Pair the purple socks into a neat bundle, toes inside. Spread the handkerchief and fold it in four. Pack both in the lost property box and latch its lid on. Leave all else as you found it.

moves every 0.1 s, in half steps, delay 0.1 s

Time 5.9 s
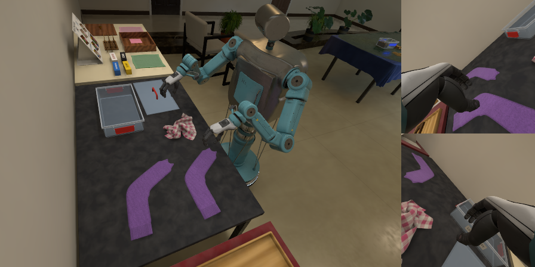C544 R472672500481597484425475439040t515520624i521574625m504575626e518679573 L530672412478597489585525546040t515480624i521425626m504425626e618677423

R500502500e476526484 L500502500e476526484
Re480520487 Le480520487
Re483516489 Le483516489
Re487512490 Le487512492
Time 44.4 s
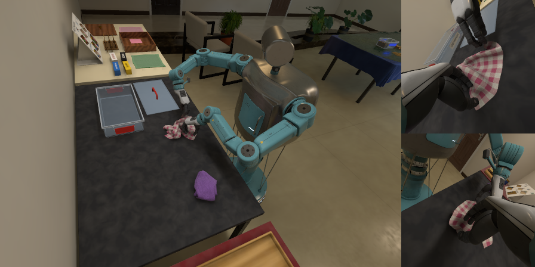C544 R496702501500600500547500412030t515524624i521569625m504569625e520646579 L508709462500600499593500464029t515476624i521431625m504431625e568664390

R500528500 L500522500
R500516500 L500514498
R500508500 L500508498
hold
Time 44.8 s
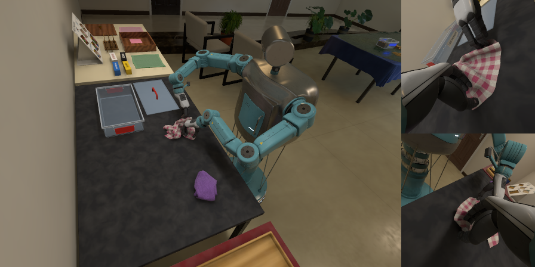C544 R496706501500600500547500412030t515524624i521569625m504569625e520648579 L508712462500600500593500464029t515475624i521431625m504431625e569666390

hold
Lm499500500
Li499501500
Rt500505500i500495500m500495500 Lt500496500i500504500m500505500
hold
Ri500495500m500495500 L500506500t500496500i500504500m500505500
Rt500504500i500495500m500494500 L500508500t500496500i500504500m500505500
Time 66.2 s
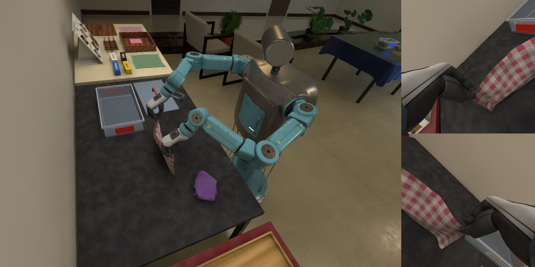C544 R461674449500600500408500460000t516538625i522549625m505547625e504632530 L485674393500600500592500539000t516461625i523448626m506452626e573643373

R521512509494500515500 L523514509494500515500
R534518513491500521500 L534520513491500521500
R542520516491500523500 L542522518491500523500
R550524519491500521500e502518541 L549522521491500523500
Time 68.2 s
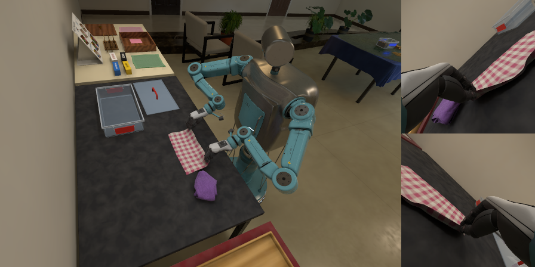C544 R508706469465592485415462463000t516538625i522549625m505547625e510658549 L533706413465592485585538536000t516461625i523448626m506452626e605670364

R515520506 L513520506
L508510503
R502504500
Re499496496
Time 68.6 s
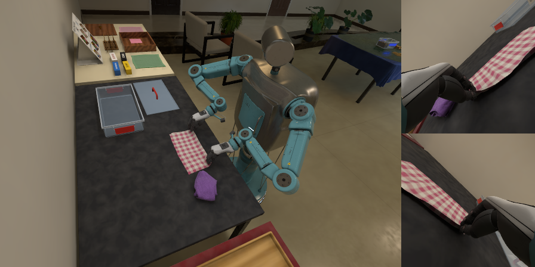C544 R510708470465592485415462463000t516538625i522549625m505547625e511661549 L534708413465592485585539536000t516461625i523448626m506452626e606672364

hold
hold
Rt502524489i498485493m499494496 Lt502474489i496515493m499507496
Rt501507496i499501499m499508499 L498500500500498502500t500492496i498500498m498493499
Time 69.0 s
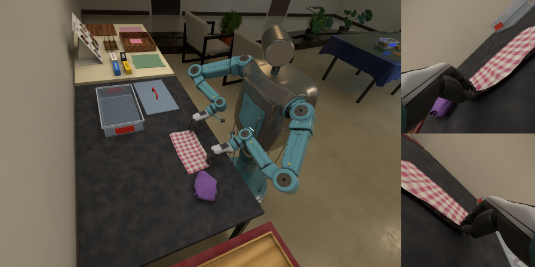C544 R510708470465592485415462463000t515538625i520550625m504547625e511660548 L534708413465592485585539536000t515460625i519447626m505453625e606671364

R500498500t500487500i500518501m499520501 L498498500t500513499i500484500m499480500
Rt500480500i501523501m500523501 L500498500t500522500i501479500m499477502
R498496500t500478501i501522499m500517500 Lt500524500i501479500m500483500
R498496500t500488500i500512499m500512500 L500496500t500513500i500489500m500488500
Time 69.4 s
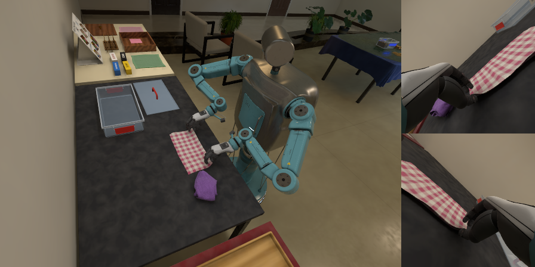C544 R510708470465592485415462463037t515520624i521573625m504570625e511660548 L534708413464592484584539537037t515480624i521426626m504430625e606672365

R500492500t500496500 L500490500
R500484500 L500484500500502500500
R500470500 L500472500
R500460502 L500458500e487482492
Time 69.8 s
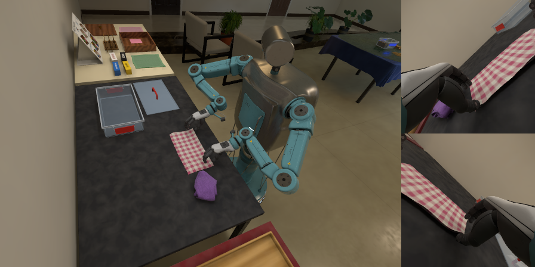C544 R510703470465592485415462463043t515518624i521575625m504576625e510658548 L534703413464592485584539536043t515482624i521424626m504425626e605671364

R500452502500496500500e490470502 L498452498500504498500e485474490
R500450502502492500500e488462510 L495450495499508496500e490468484
R498458502504484499500 L491458493499516496500
R496472501507478497500 L487472490497524493500
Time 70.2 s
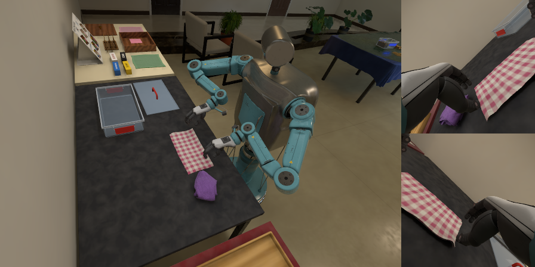C544 R509694470466593484418462457043t515518624i521575625m504576625e508651551 L533694413465593486587538531043t515482624i521424626m504424626e604664361

R493484503509472495500 L484484487497530492500
R491490505509466495500 L480490485498534490500
R491494505509464493500 L480494483498536490500
R493494505509464493500 L480494483498536490500
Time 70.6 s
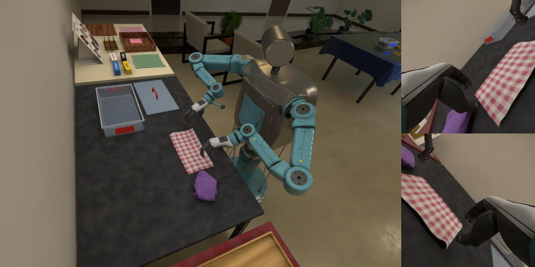C544 R508692471473595483429469437043t515518624i521575625m504576625e510644562 L529692410469595492595531508043t515482624i521424626m504424626e610655355

R493494505509464495500 L478494483498534490500
R493494505509464495500e513460538 L478494485498534490500
R491494505511464494500 L480494485498536490500
R493494503511464494500 L480494483498536490500
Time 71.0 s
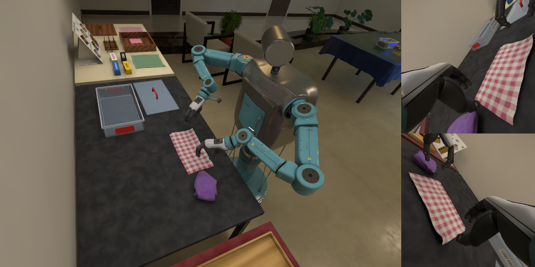C544 R507691472481597485447477418043t515518624i521575625m504576625e512636570 L525691407476597497596523482043t515482624i521424626m504424626e612648352

R493494503509464493500 L478494483496536489500e493462495
R493494505509466495500 L478494485496536489500
R493496505509466495500 L480494485498536490500
R493496503511464494500 L480496485498536490500
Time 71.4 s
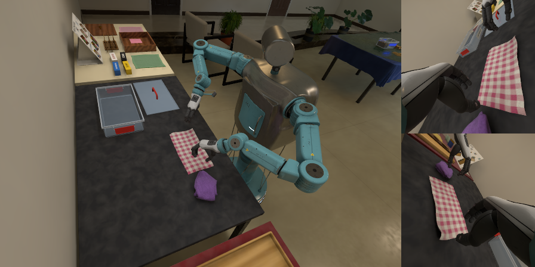C544 R506690473488599487469484406043t515518624i521575625m504576625e514629573 L521690403483599500589515457043t515482624i521424626m504424626e610641352

R492494503511464494500 L478494485498536490500
R493494503509464495500 L480494487498536490500
R493494503509464495500 L480494485496536489500
R493494503511464496500e493474481 L480494485496536489500
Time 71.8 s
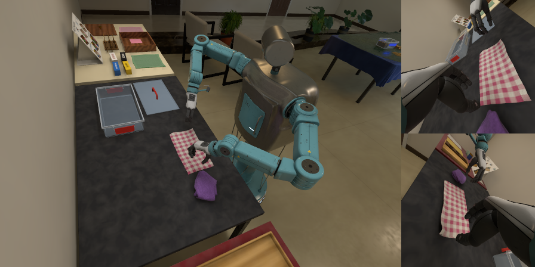C544 R504688474495600493497493400043t515518624i521575625m504576625e513622570 L516688399492600501574507433043t515482624i521424626m504424626e603638353

R493496503511466494500 L480496487498534490500
R495496503509466493500 L481496489497532492500
R498496502507470495500 L483496491497528492500
R498496502505478497500 L487496492497522493500
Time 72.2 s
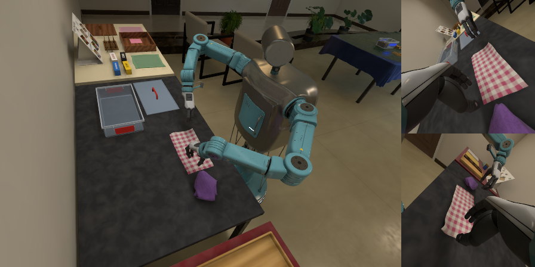C544 R503687474500600498518498402043t515518624i521575625m504576625e511621566 L513687397498600501559502420043t515482624i521424626m504424626e594639357

R500498500504488499500 L495498495498512498500
L498500500500504500500
L500500500
R500500502
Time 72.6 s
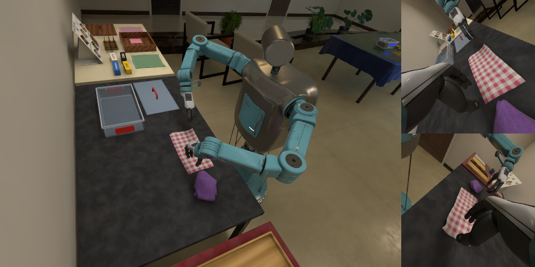C544 R503687474500600500523500403043t515518624i521575625m504576625e511622565 L512687397499600501555501416043t515482624i521424626m504424626e592639358

hold
hold
L500500498
L501500496
hold
